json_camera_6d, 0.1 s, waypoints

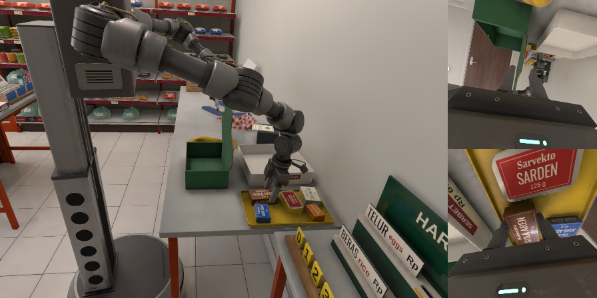R 170 166 995, -23 87 43, 15 47 -87, 57. L -8 -193 1262, 6 84 -54, 99 0 11, 30. Base. Camera 635, 5 -88 -47
{"right": {"position": [0.170, 0.166, 0.995], "rotation": [0.962, 0.131, 0.239, 0.152, 0.467, -0.871], "gripper": 0.057}, "left": {"position": [-0.008, -0.193, 1.262], "rotation": [-0.095, 0.542, 0.835, 0.994, 0.001, 0.113], "gripper": 0.030}, "base": [0.000, 0.000, 0.000]}

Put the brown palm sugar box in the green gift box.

{"right": {"position": [0.172, 0.144, 0.983], "rotation": [0.964, 0.132, 0.232, 0.145, 0.471, -0.870], "gripper": 0.054}, "left": {"position": [-0.009, -0.194, 1.263], "rotation": [-0.100, 0.541, 0.835, 0.993, 0.002, 0.118], "gripper": 0.030}, "base": [0.000, 0.000, 0.000]}
